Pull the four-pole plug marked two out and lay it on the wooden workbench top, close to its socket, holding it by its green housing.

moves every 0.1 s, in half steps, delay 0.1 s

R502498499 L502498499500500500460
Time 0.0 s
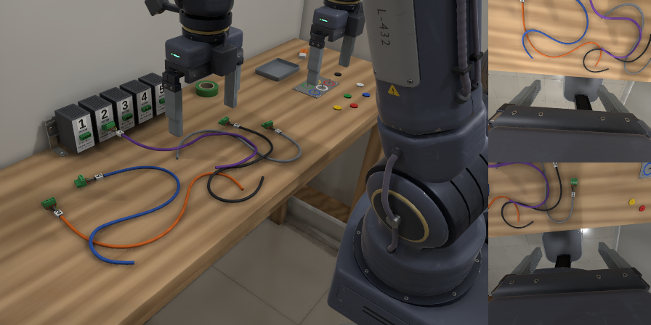C536 R548591452500600500563500578110e616493451 L492588399500600500563500578110e526494338

L498500504500500500460
L491504511500500500460
L476512526
L462518540500500500460
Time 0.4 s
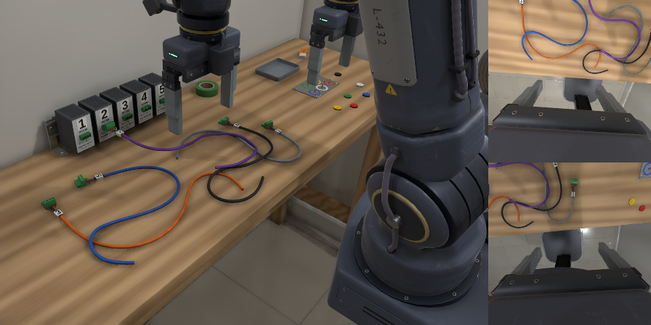C536 R548591452500600500563500578110e616493451 L490589401500600500563500578096e525494339

L448526555500500500460
L437530567501500502466
R502500499 L431534572
L430536575
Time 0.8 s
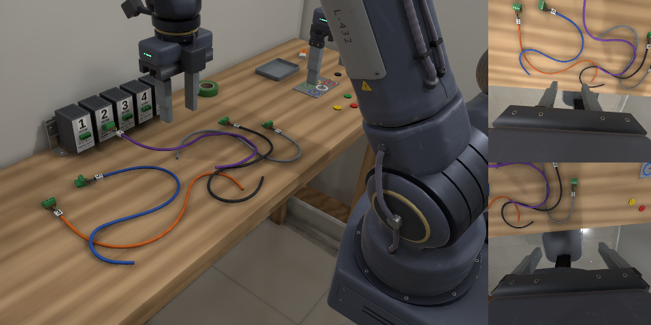C536 R548591453500600500563500578110e616493451 L479595413500600500563500578040e516499351

L430538575
L430540575
L429540573
L431542572
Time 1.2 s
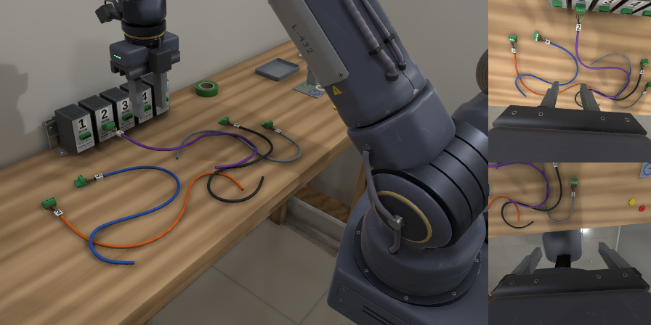C536 R548591453500600500563500578110e616493451 L462604430500600500563500578040e503514372

L432544571501498502500
L435548569
L438552562
L449552552
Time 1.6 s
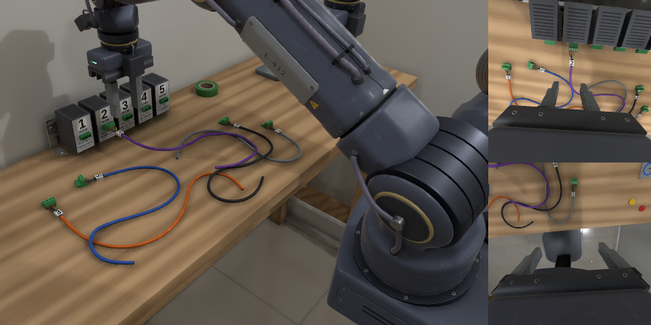C536 R548591453500600500563500578110e616493451 L450613443500600500562500578040e497527383

L463542535
L478530520
L491514508
L499504503
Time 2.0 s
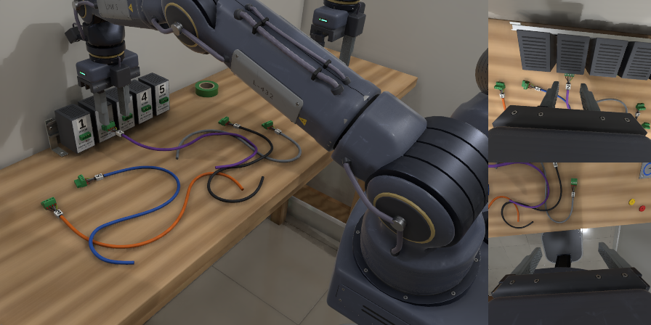C536 R548591453500600500563500578110e616493451 L442621450500600500562500578040e493544392

hold
hold
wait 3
L503496498
hold
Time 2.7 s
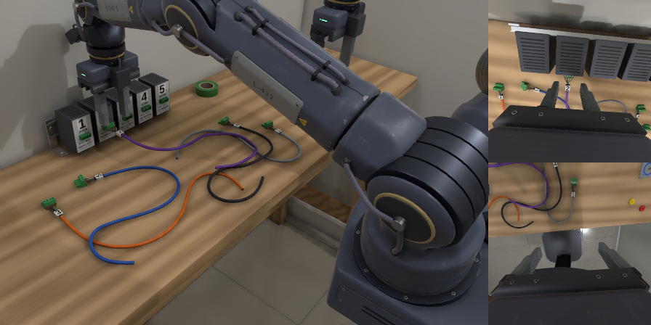C536 R548591453500600500563500578110e616493451 L442622450500600500562500578040e493545392

hold
hold
L499502498500500500490
L496506501
L494514502
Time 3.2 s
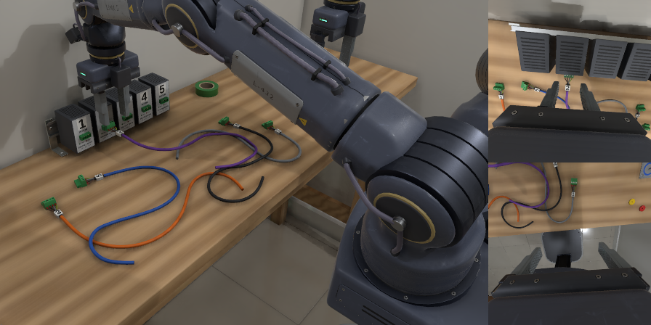C536 R548591452500600500563500578110e616493451 L442622450500600500562500578040e493545392

L491520501
L491524501
L494524502
L497518499
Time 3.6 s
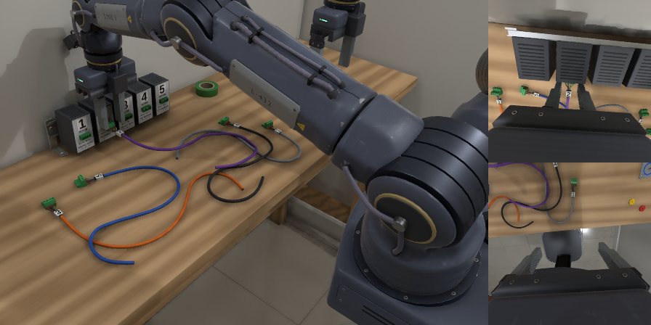C536 R548591452500600500563500578110e616493451 L440626451500600500562500578030e492551394

L499512498
hold
hold
hold
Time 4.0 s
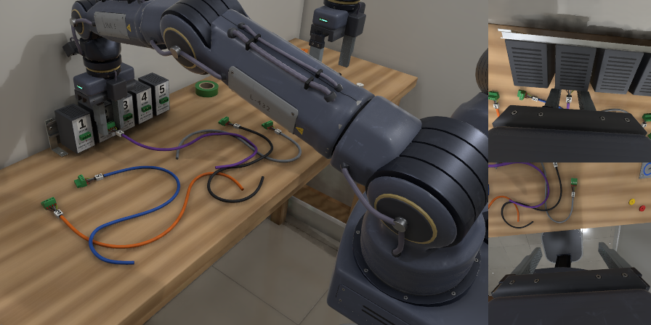C536 R548591452500600500563500578110e616493451 L440629451500600500562500578030e492552395

L502498499499500498470
hold
hold
hold
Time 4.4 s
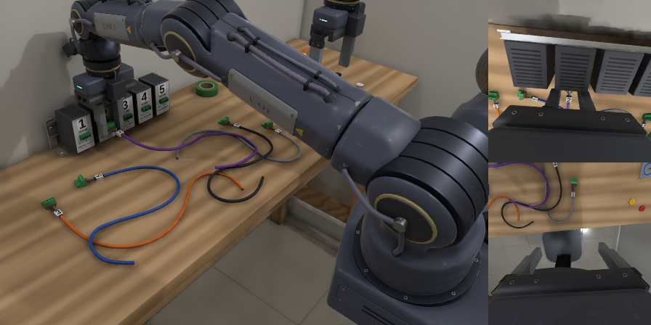C536 R548591453500600500563500578110e616493451 L440629451501600499562500578023e492554395

hold
hold
L502498496
L505496494
L505496489500504500500
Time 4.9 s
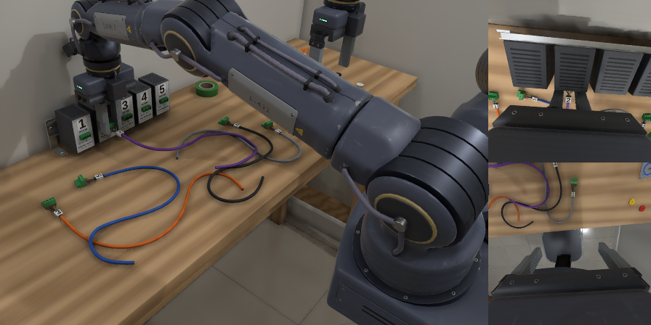C536 R548591453500600500563500578110e616493451 L440629451500600500562500578019e492553395

L501496480500510500500
L504496485499504498500
L516496499497484499500
L516496499497484499500
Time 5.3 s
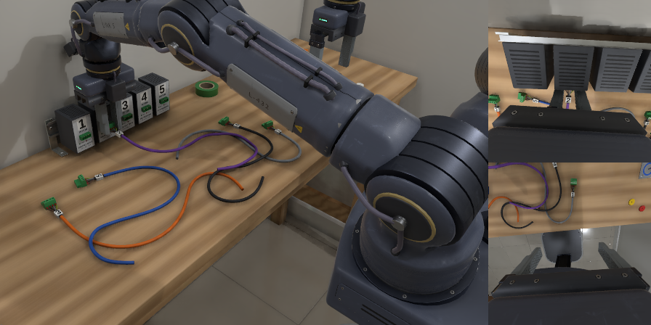C536 R548591453500600500563500578110e616493451 L440629451500600501564499577019e492551394

L504496485499508498500
L505496482
L515496497496492498500
L516494499496486498500
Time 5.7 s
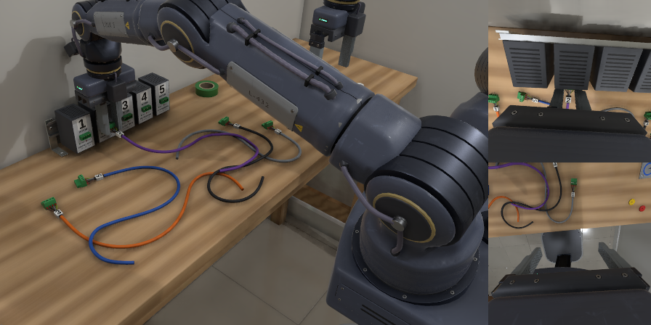C536 R548591453500600500563500578110e616493451 L440629451499600501564499577019e492549393

L506494484498508497500
L505494482
L517494496496492498500
L518494498496486498500
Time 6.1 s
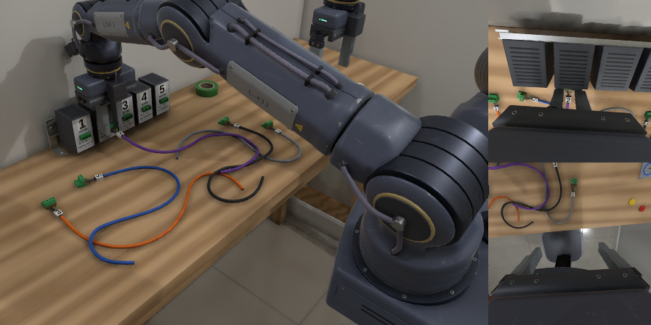C536 R548591453500600500563500578110e616493451 L440629451499600500562500579019e492549394

L506494484498508497500
L505494482
L517494496498492497500
L518494498
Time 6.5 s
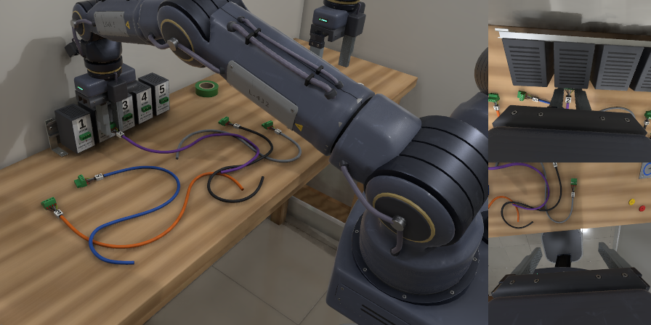C536 R548591453500600500563500578110e616493451 L440629450500600501564500577019e492549393

L506494484499508498500
hold
L506498501500494500500
L516502513499486498500
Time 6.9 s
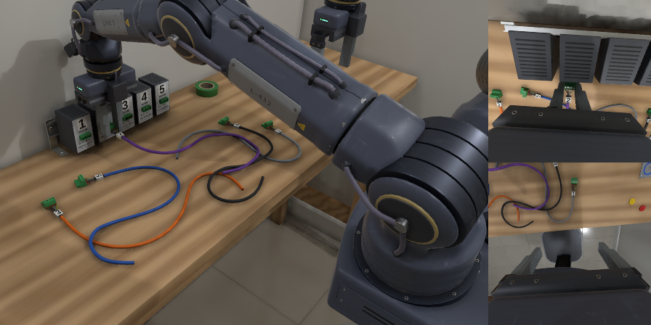C536 R548591452500600500563500578110e616493451 L442628449500600500562500578019e492548392

L509498503500496500500
L499496491500504500500
L497496492500504500500
L501500497
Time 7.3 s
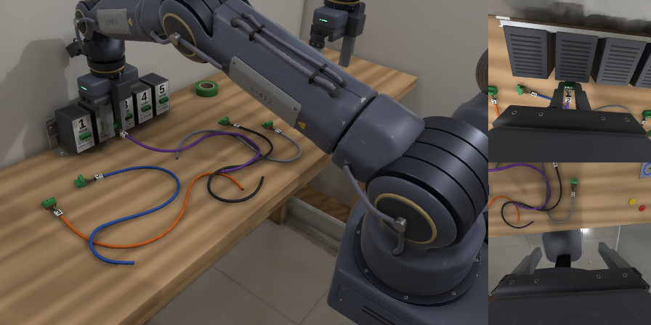C536 R548591452500600500563500578110e616493451 L442628449501600500562500579019e492547393

hold
hold
hold
L502498499500500500511
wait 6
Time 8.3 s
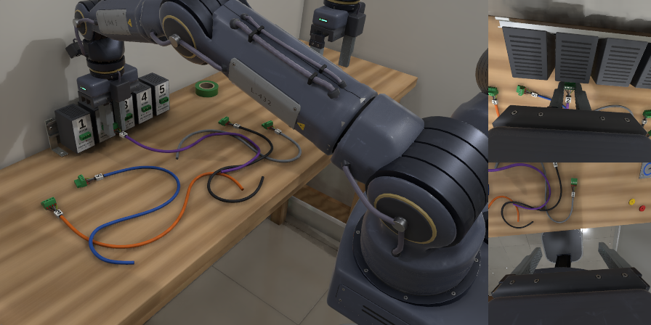C536 R548591453500600500563500578110e616493451 L442628449501600500562500579019e492548393

hold
hold
L497498502
L492500506
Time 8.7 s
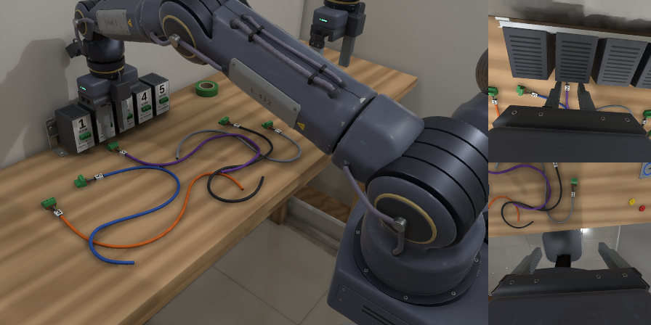C536 R548591452500600500563500578110e616493451 L442628449501600500562500579030e492549393

L490502507
L492502506
hold
L500498500
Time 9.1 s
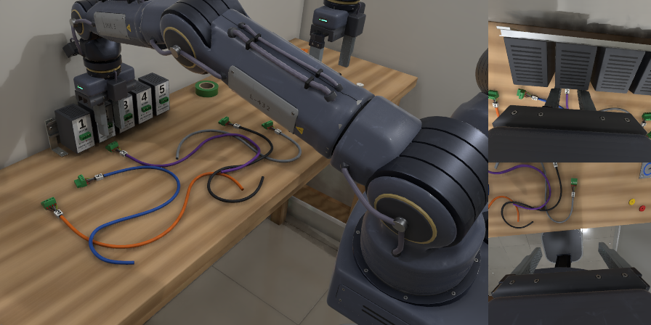C536 R548591453500600500563500578110e616493451 L440629451501600500562500579030e492553395

hold
L502498499501500502470
hold
hold
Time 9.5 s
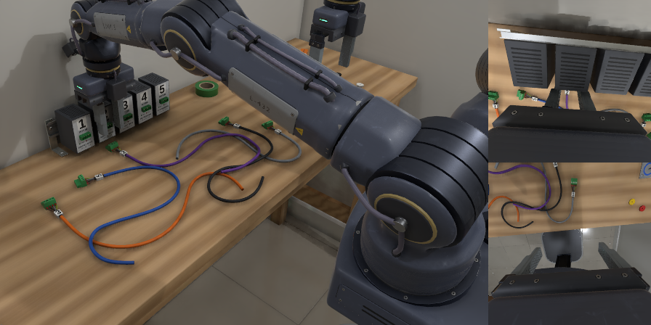C536 R548591453500600500563500578110e616493451 L440629451500600500562500579030e492553395

hold
hold
hold
L503498498
L505496497
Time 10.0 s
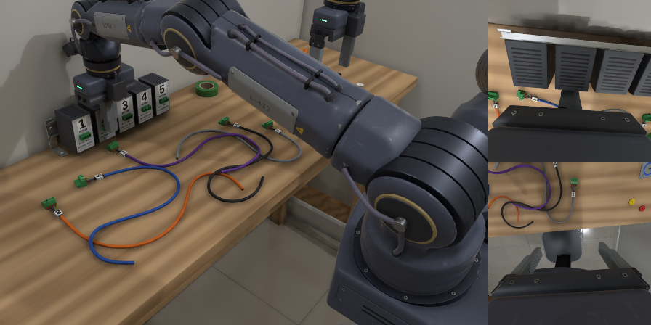C536 R548591453500600500563500578110e616493451 L440629451500600500562500579000e492553395

L502496492500504500500
L497496485500512500500
L499498491500504500500
L515498511500484500500
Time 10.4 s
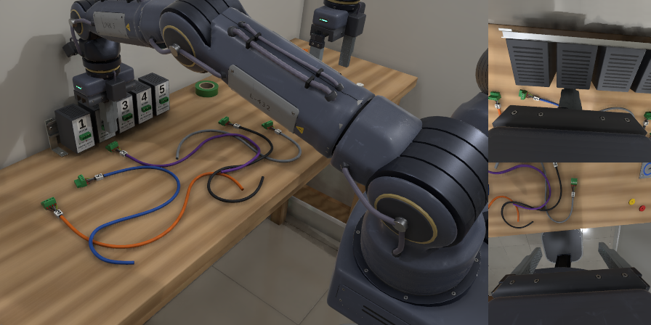C536 R548591453500600500563500578110e616493451 L440629449500600500565500576000e492551394

L516498513
L499498491500508500500
L490498482
L507498503500492500500
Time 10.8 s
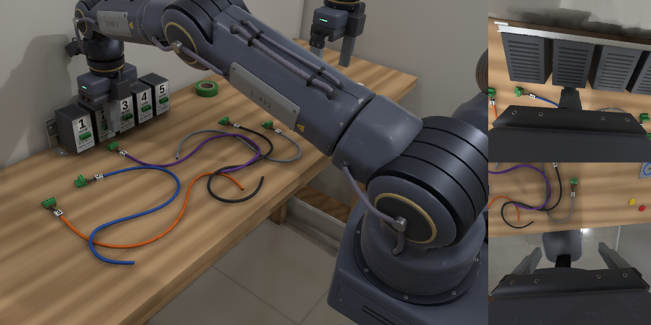C536 R548591453500600500563500578110e616493451 L441628450500600500562500578000e492551394

L513496513500488500500
L499498491500508500500
L491498484
L507498503500492500500
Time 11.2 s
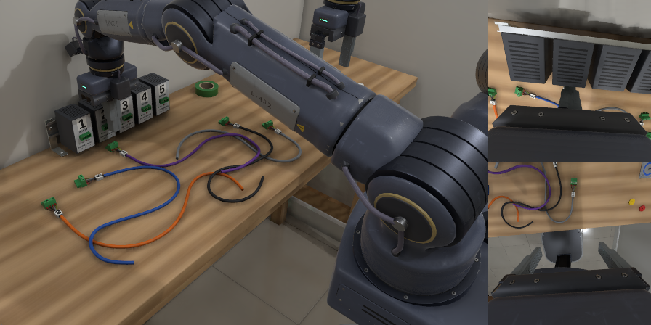C536 R548591453500600500563500578110e616493451 L441628450501600500562500578000e492550394

L515498511500488500500
L499498491500508500500
L490498482501514502500
L504498499500496500500
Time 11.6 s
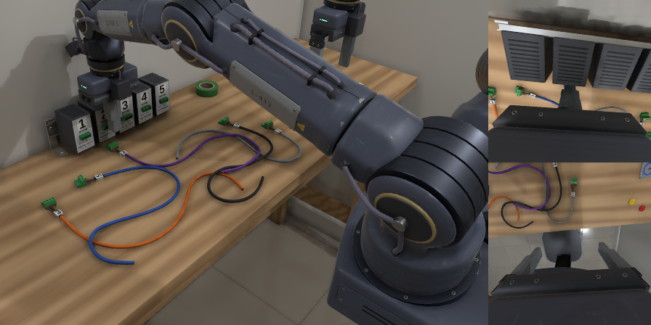C536 R548591453500600500563500578110e616493451 L441628450501600500562500578000e492550394

L516498513500486500500
L509498503500496500500
L499498491500504500500
L499498491500504500500
